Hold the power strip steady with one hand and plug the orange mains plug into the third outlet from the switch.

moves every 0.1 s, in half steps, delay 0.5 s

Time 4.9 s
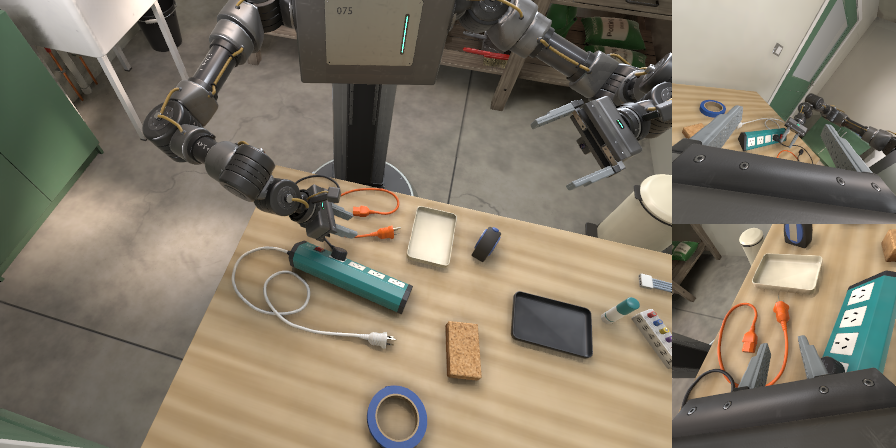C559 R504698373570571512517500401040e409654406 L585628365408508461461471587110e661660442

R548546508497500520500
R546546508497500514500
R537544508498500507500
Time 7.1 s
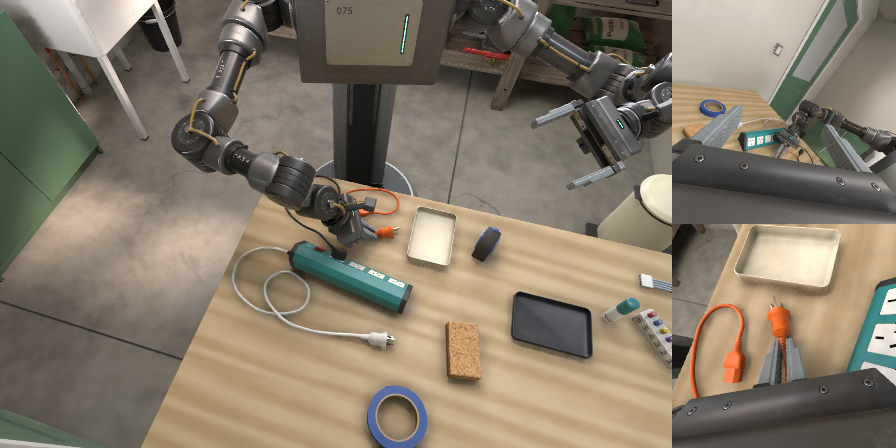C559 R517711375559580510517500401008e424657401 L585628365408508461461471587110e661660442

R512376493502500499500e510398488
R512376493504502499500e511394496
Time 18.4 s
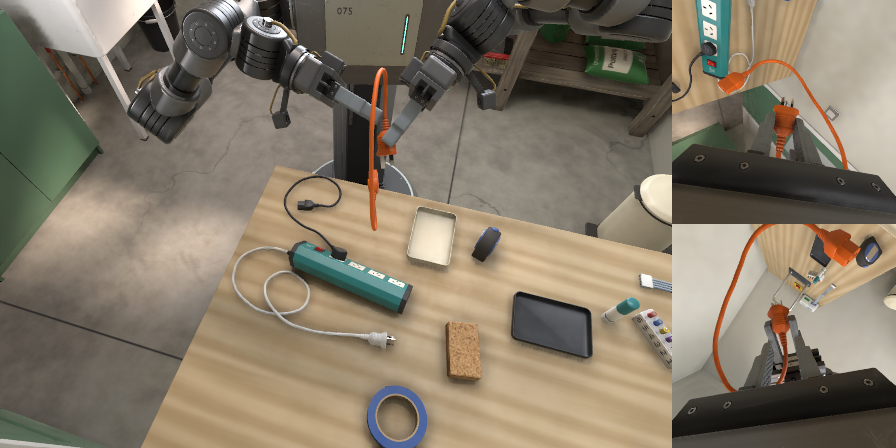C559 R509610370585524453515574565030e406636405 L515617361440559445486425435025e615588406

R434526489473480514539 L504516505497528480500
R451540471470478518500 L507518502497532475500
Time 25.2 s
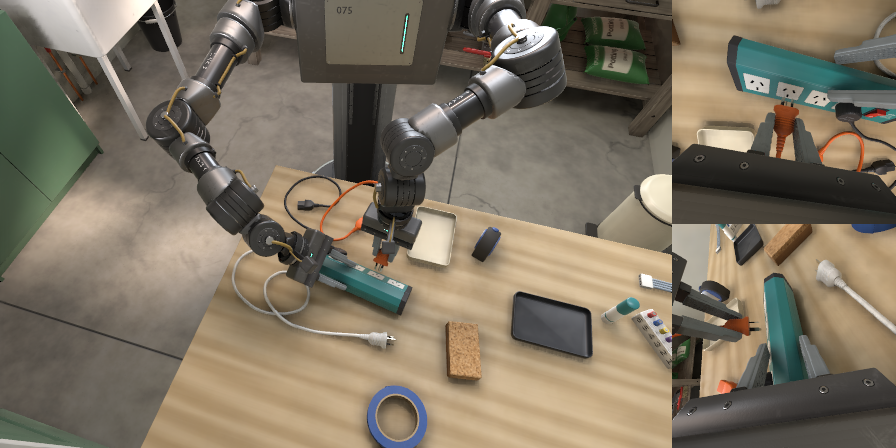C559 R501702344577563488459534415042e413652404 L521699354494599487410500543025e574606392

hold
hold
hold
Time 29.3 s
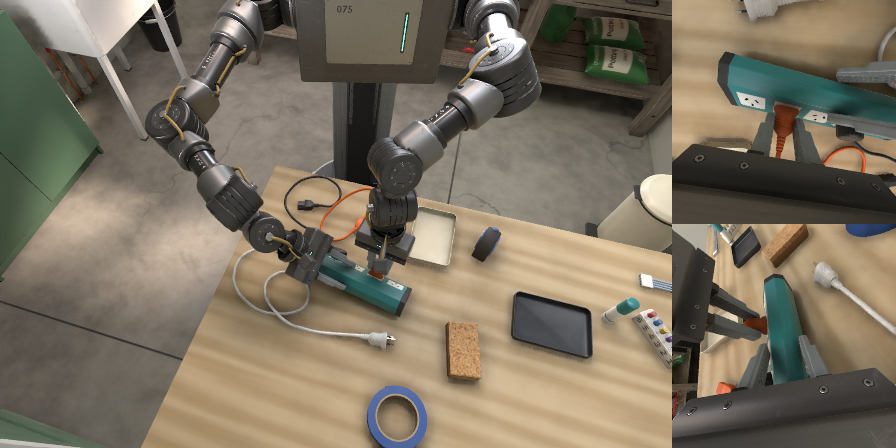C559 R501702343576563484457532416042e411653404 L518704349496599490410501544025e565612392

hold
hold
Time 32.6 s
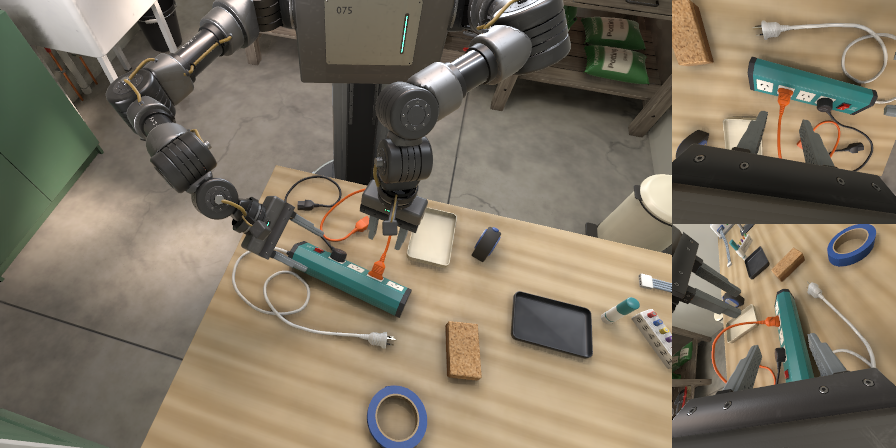C559 R483677346576563484457532416066e397638410 L519677351495599488410501544045e571593397

L501500504
hold
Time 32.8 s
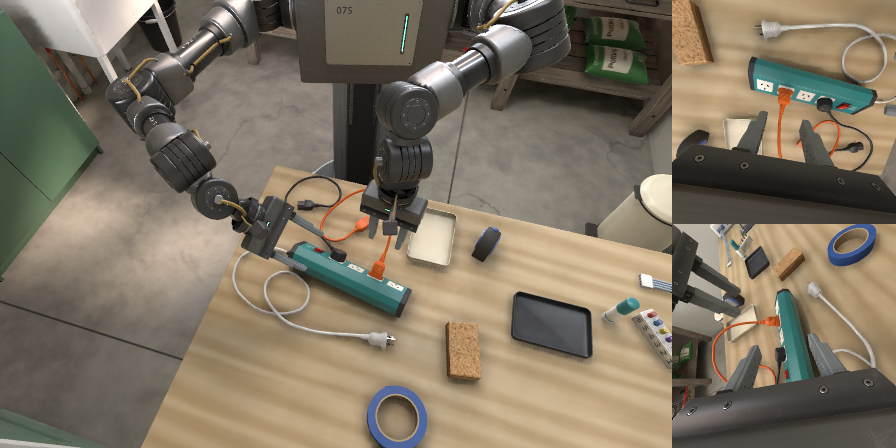C559 R483678346576563484457532416066e397638410 L519677351495599488410501544045e571593397

hold
hold
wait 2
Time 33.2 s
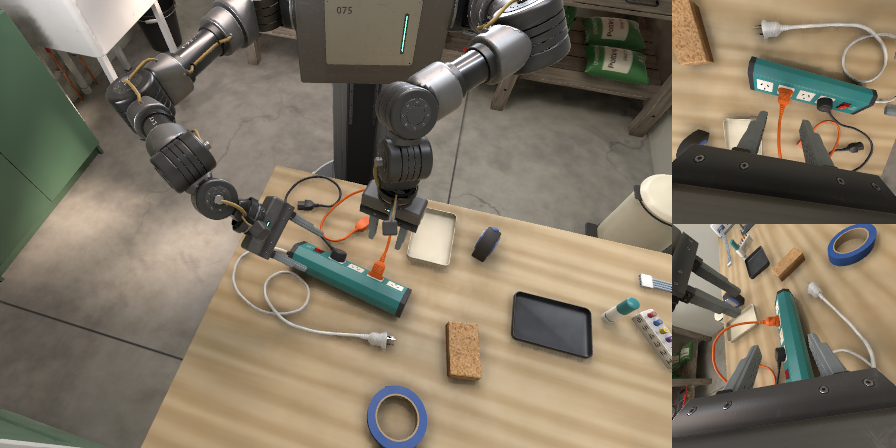C559 R483678346576563484457532416066e397638410 L520677351495599488410501544045e571593397

hold
hold
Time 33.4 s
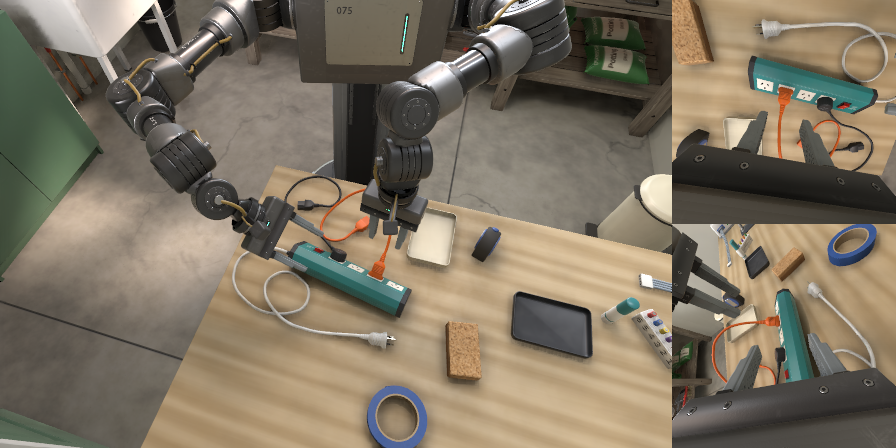C559 R483678346576563484457532416066e397638410 L520677352495599488410501544045e571593397

hold
hold
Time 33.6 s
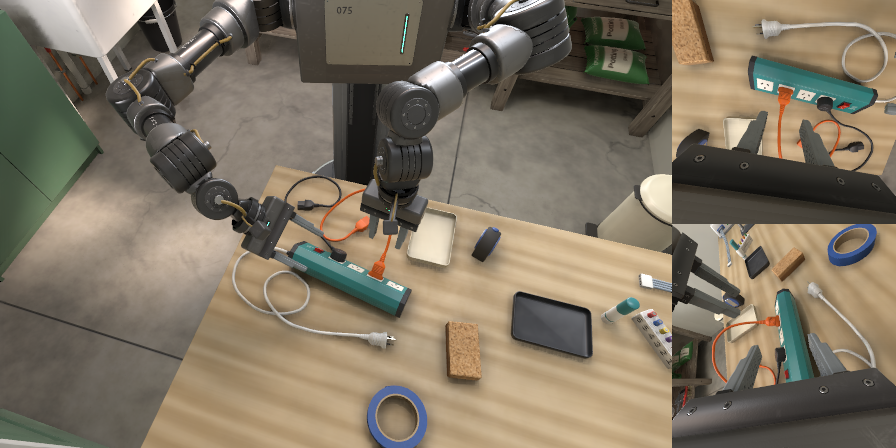C559 R483678346576563484457532416066e397638410 L520677352495599488410501544045e571593397

hold
hold
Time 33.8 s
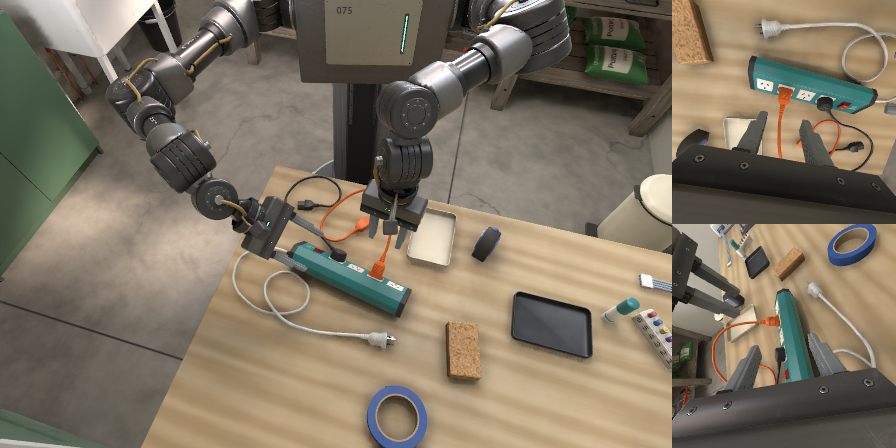C559 R483678346576563484457532416066e397638410 L520677352495599488410501544045e571593397

hold
hold
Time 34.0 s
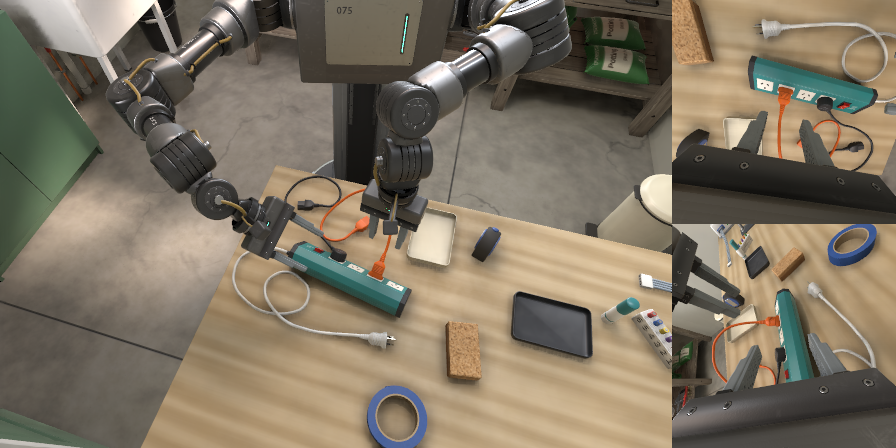C559 R483678346576563484457532416066e397638410 L520677352495599488410501544045e571593397

done
